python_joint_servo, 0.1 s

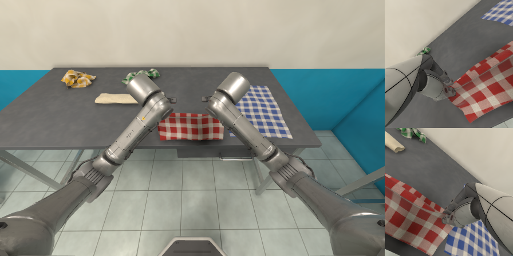R joints 39 20 -33 114 14 -104 48, 643 -108 917, 1 0 -100, 100 1 1, 0, tips 17 42 136, 23 57 137, 8 56 136, -12 52 131. L joints 36 20 -30 116 13 -105 45, 636 131 916, 1 0 -100, -100 0 -1, 0, tips 17 -41 136, 25 -55 136, 6 -59 137, -11 -51 131. Torso joints 690. Base. Head 0 48. Camera 135 0 1387, 67 0 -75, 0 -100 0
right.servo_j([0.680, 0.341, -0.575, 1.984, 0.237, -1.821, 0.834])
right.gripper.move(0.000)
right.move_thumb(0.017, 0.042, 0.136)
right.move_index(0.023, 0.057, 0.137)
right.move_middle(0.008, 0.056, 0.136)
right.move_ring(-0.012, 0.052, 0.131)
left.servo_j([0.636, 0.348, -0.525, 2.024, 0.223, -1.834, 0.787])
left.gripper.move(0.000)
left.move_thumb(0.017, -0.041, 0.136)
left.move_index(0.025, -0.055, 0.136)
left.move_middle(0.006, -0.059, 0.137)
left.move_ring(-0.011, -0.051, 0.131)
torso.move(0.690)
base.move(0.000, 0.000, 0.000)
head.move(0.001, 0.838)

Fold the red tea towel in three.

right.servo_j([0.738, 0.323, -0.540, 1.832, 0.329, -1.806, 0.799])
right.move_thumb(0.020, 0.069, 0.125)
right.move_index(0.022, 0.040, 0.129)
right.move_middle(0.006, 0.047, 0.132)
right.move_ring(-0.011, 0.052, 0.131)
left.servo_j([0.696, 0.330, -0.494, 1.876, 0.311, -1.832, 0.756])
left.move_thumb(0.020, -0.068, 0.125)
left.move_index(0.022, -0.041, 0.130)
left.move_middle(0.006, -0.048, 0.132)
head.move(-0.001, 0.837)
